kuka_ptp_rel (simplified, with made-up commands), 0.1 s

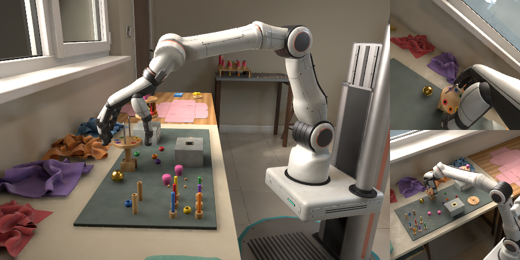R joints -7 17 83 -32 54 16, 742 58 108, 0 1 -100, 97 -25 0, 106, tips 21 3 177, 30 130 178, 6 130 178, -18 131 173, -39 133 153. Torso joints 244. Base. Camera 745 937 410, -23 -93 -30, -97 23 1

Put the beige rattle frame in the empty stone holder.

GRIP(99.5)
SET_thumb({thumb_x 0.0, thumb_y 2.1, thumb_z 0.0})
SET_index({index_x 0.0, index_y -3.0, index_z 0.0})
SET_middle({middle_x 0.0, middle_y -2.4, middle_z 0.0})
SET_ring({ring_x 0.0, ring_y -2.4, ring_z 0.0})
SET_little({little_x -0.1, little_y -6.0, little_z 1.0})
